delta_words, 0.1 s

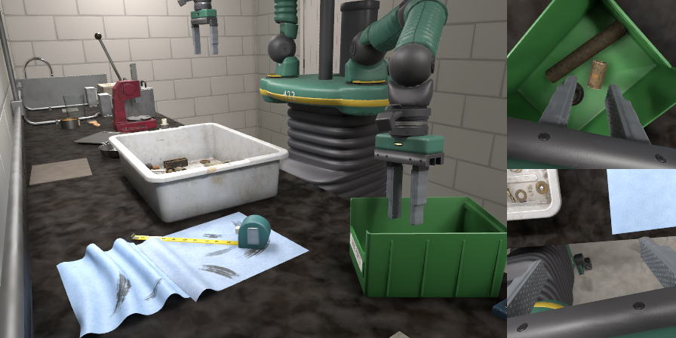R -181 28 1551, 0 100 0, -62 0 78, 110. L 265 305 648, 0 99 -14, -49 12 86, 36. Base. Camera 420, -1 31 95, 100 3 0

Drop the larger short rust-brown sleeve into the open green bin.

R right 0 tipaway 0 L up 49 tipaway 0 B500500500
